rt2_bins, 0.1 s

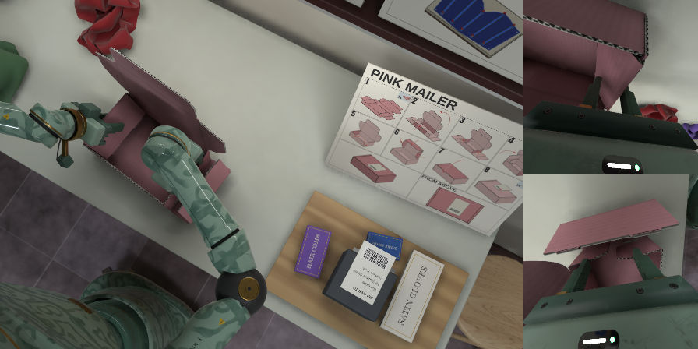R 511 -43 83, 3 0 -100, -100 9 -3, 76. L 532 186 62, 48 -12 -87, 9 99 -9, 33. Base. Camera 381 -339 1135, 20 14 -97, 51 -86 -1

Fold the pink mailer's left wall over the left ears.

0 128 128 128 128 128 128 75 128 130 125 132 128 128 208 128 128 128
